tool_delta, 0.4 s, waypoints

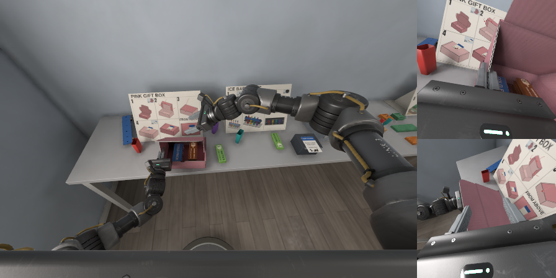R -84 467 472, -79 59 16, 14 -9 99, 72. L -247 648 464, -5 0 100, 100 -4 5, 2. Base. Head 0 50. Camera 1619, 0 77 64, 100 0 0

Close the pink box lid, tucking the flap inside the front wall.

R506487558517491493500 L496500501500497500498 B500500500 E499500
